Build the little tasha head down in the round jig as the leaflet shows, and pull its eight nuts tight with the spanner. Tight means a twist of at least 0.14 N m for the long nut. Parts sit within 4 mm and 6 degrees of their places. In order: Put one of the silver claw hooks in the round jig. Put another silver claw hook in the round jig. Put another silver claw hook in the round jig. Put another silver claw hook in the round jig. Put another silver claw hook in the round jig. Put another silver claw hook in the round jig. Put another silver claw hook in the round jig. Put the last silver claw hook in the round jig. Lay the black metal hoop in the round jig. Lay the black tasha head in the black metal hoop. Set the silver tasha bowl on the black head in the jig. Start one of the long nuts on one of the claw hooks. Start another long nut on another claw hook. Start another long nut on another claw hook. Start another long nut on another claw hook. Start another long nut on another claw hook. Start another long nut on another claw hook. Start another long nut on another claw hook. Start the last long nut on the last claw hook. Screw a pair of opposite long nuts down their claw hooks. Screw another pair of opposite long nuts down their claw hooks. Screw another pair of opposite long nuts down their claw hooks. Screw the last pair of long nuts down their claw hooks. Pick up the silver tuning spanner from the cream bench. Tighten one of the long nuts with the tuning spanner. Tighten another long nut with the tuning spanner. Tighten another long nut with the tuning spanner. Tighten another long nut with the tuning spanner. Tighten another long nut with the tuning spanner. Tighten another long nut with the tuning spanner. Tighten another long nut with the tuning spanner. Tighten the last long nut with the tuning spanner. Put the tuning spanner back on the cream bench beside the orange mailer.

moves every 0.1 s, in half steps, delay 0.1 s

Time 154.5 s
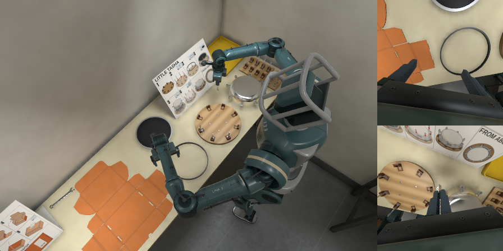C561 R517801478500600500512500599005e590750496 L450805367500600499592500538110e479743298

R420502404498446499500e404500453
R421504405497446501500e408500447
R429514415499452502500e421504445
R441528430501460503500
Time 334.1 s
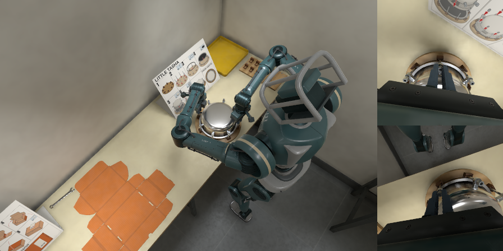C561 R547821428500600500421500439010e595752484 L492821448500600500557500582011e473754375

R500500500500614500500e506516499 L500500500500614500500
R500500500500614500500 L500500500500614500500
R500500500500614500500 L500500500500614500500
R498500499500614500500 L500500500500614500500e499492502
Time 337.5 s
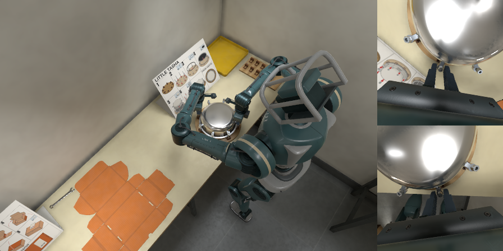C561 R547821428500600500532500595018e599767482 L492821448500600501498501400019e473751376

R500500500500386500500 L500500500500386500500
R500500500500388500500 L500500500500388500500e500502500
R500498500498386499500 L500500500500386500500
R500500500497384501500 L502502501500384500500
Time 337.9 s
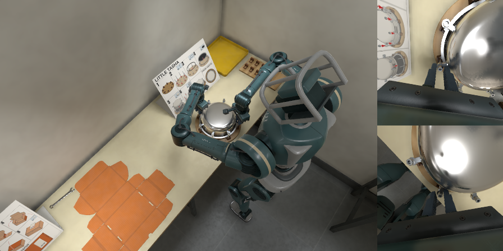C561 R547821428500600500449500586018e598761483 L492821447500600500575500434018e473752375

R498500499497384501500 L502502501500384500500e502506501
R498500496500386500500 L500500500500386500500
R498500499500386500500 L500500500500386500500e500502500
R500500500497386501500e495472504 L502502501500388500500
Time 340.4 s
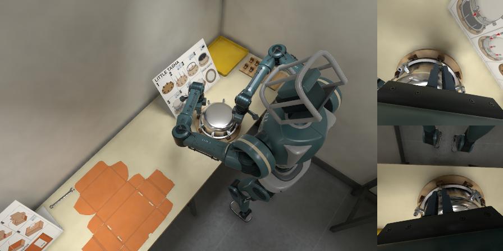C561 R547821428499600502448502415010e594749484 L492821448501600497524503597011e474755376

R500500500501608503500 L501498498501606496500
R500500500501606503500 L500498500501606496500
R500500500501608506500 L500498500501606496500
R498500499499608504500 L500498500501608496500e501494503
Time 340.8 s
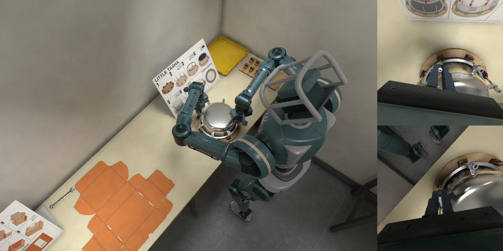C561 R547821428499600503402500480010e595754483 L492821447501600496587501549011e474754377

R498500499499608504500 L500498500501606496500
R500500500499608504500e507522497 L500498500502606494500
R500500500499606504500 L500498500502606494500
R500500500499606504500 L502498501501606496500e501492503
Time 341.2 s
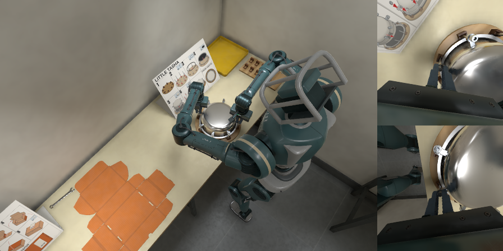C561 R547821428499600504419497559010e596759483 L492821447501600496595498470011e474754377

R500500500499608504500 L502500501501606496500
R499500502499608504500 L500500500500606493500
R497500501499608504500 L500500500500608493500
R498500499501606506500e506524494 L500500500502608494500e499492502
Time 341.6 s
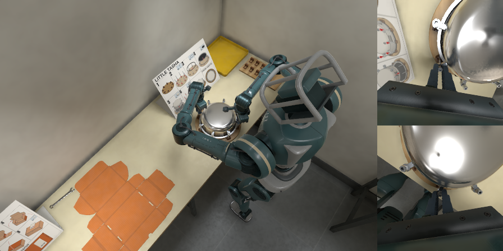C561 R547821428499600503488497599010e598766482 L492821447501600496544496410011e474753377

R498502499501608506500 L500500500501608496500
R498500499499608504500 L500500500501606496500
R498500499499602504510 L500500500501600496510
R500502500499562504508 L500500500501562496508
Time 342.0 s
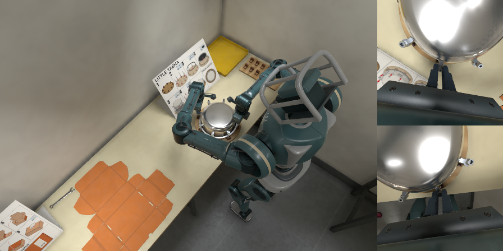C561 R547821428499600504564498576010e600772480 L492821448501600496465497407011e474752378

R500502500499520502500 L498500499499520497500
hold
L500500500500500500500
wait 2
R502484501497486498500 L501484498503488502500
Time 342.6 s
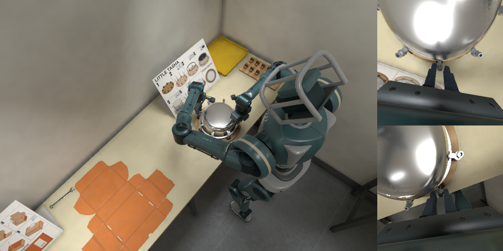C561 R546821428499600503577499564018e601775479 L492821448502600496448497414019e474752377

R501470506492468497500 L499470497507472504500
R499478512494434498500 L499476490507440504500e488482482
R500492519498404499500 L501492484503410502500e489488481
R498498525500390500500 L500500481500398500500
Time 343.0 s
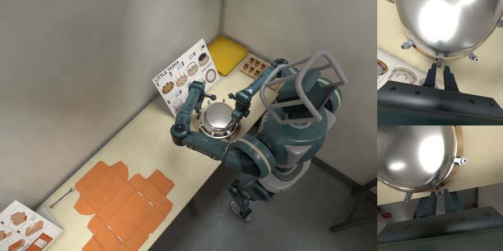C561 R546817429499600500556501583018e601771481 L492817446500600500471500404019e472750375

R498498525498384499500 L500498481500392500500
R502498526500386500500e511462517 L500498478500390500500
R503496528500386500500e513464516 L497498476500390500500
R503496528500384500500e516474513 L497498476500390500500
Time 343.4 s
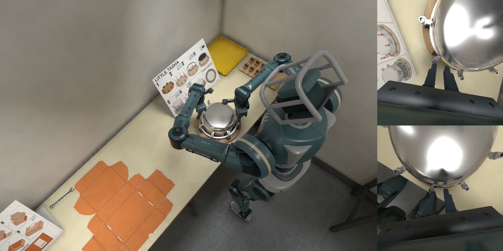C561 R546817435500600499475501597018e603763485 L492817442500600500549500413019e470750370

R501498527500384500500e514476512 L498498477500392500500
R500498526500384500500e511476509 L500500478500390500500
R499498523500386500500e509474508 L502498479500390500500
R497498522499384502500 L502498482500390500500
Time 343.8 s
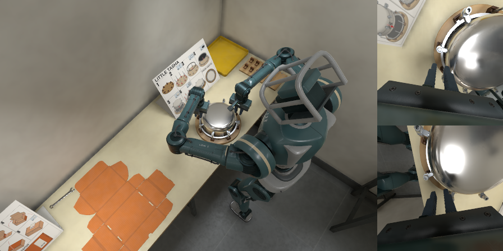C561 R547816441500600500409500542018e606758487 L492816437500600500598500478019e468751366

R497498522499384502500 L504498483500392500500e496500488
R496498521500386500500 L504498483500392500500e496498488
R495498523500386500500 L505498482500390500500e496502485
R494498520500390500500 L505500482500390500500e497508486
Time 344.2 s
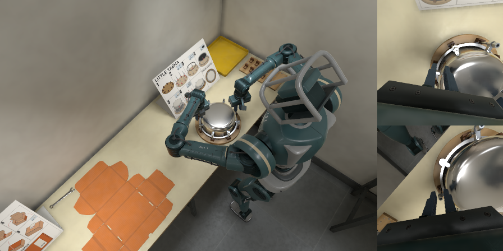C561 R546816446500600500410500457018e608753489 L492816433500600500581500558019e467752362

R495498518500400500500 L504498483500390500500e497508486
R497504515499424502500 L502498482500390500500e497506483
R499510509499452502500 L502498479500392500500e497504483
R499508504500476500500 L500498481500398500500
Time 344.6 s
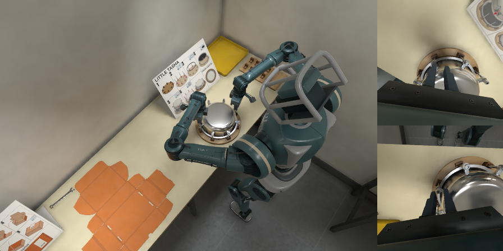C561 R545816450500600499461499408018e609750489 L493815429500600500511500599019e467753359

L501500484500406500500
L501506488500430500500
L500510493500458500500
L501508496500480500500
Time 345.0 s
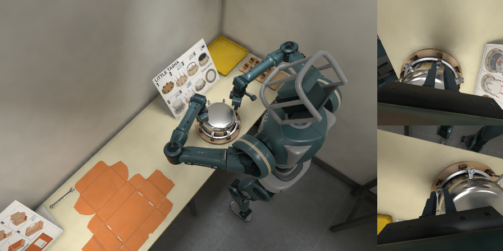C561 R545817450500600499472499404018e609750489 L493816425500600500446500584019e466755355

hold
hold
R502514501 L502514501
R503526502502500501482 L503526499499500502482
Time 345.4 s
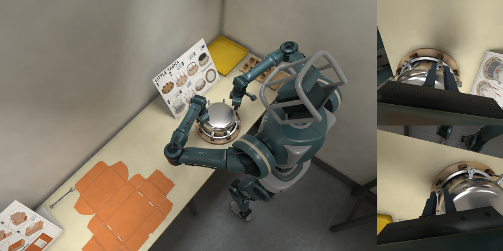C561 R545817450500600499471499404018e609750489 L493817425500600500439500579019e466756355

R502518501 L501520498
R500504500 L500506500
hold
hold
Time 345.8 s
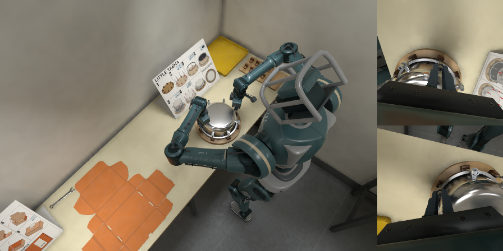C561 R545820450499600500471500404010e609752489 L494820425500600500439500579011e467757355

hold
R500502500500544500500 L500500500500548500500e499492502
R500502500500588500500 L500500500501596498500
R500502500500602500500 L500500500499610497500
R500502500500604500500 L500500500498610499500e498486503
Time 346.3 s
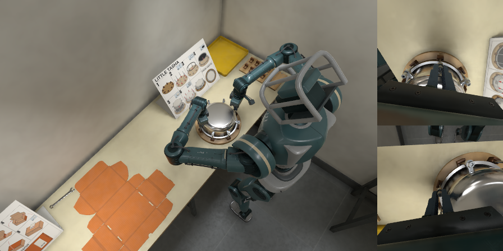C561 R545820450499600500442500419010e609753489 L494820425500600500471500596011e466756355

R502502501500604500500 L500500500500612500500
R502502501500604500500 L500500500500614500500
R500502500501604498500 L500500500498612499500
R500502500501604498500e499510497 L499500502498612499500e499488504
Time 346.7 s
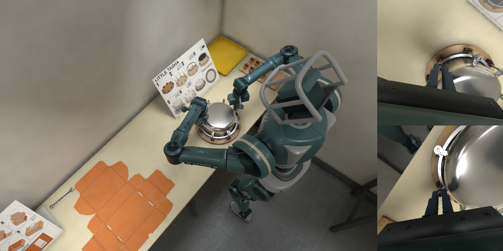C561 R545820451499600500401499484010e611757488 L494820425500600500553500585011e466754355

R500502500500604500500 L500500500498614499500
R500502500500604500500 L502500501500614500500
R500502500500604500500 L502500501500614500500e499490504
R500502500500604500500 L500500500498612499500
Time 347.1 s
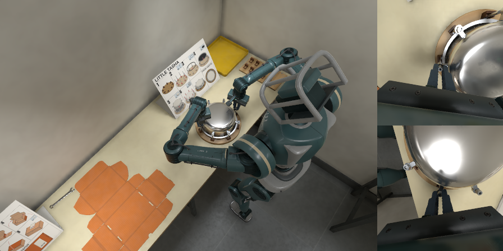C561 R545820450500600500420500560010e611760488 L494820425500600500599500515011e466752356

R500502500500604500500 L500500500498612499500
R500502500500604500500e502512497 L502500501500612500500
R500502500500604500500 L502500501500612500500
R500502500500604500500 L502500501498612499500e499488504
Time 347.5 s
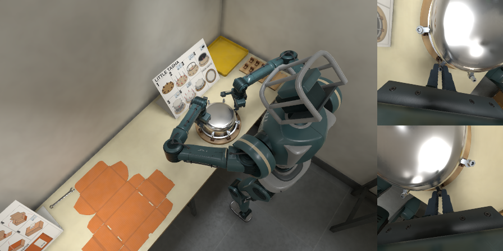C561 R545820451500600500487500599010e612764487 L494820425499600500576500435011e466750356

R500502500500604500500 L502500501498612499500
R500502500500602500500 L502500501500612500500
R500502500500604500500 L502500501500614500500
R500502500502604501500 L502500501498612499500e499488502
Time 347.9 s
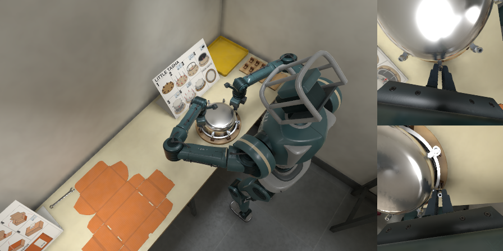C561 R545820451500600500562500579010e612768486 L494820425499600500500500400011e466749357

R500502500502602501500e502516494 L500500500498612499500
R500502500500604500500 L500500500500612500500
R500502500500604500500 L500500500500612500500
R500502500500604500500 L500500500498614499500
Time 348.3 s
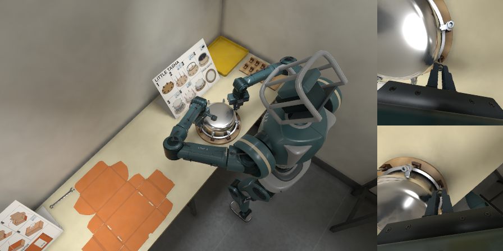C561 R545821451500600500599500511010e613773484 L494820425499600500424500435011e466747358

R500502500502604501500 L500500500498612499500e501492506
R500502500502598501510 L500500500500604500510
R500502500500560500508 L500500500500566500508
R500500500500520500500
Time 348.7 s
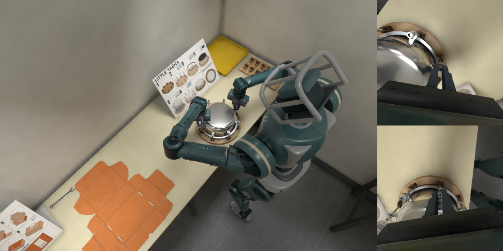C561 R545821451500600500579500438014e613778481 L494821425499600500401499513011e466746358

hold
L500500500500500500500
R500500500
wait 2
R500500500500452500500e499482509 L500500500500452500500
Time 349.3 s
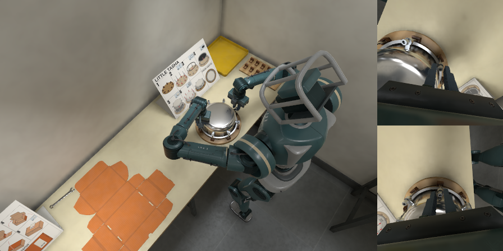C561 R545821451500600500573500431018e613779481 L494820425499600500403499523019e466746358

R500500500500402500500 L500500500500404500500
R500500500500386500500 L500500500503386499500e499504494
R500500500498386499500 L501502503502384501500
R500500500498386499500 L499500502500384500500
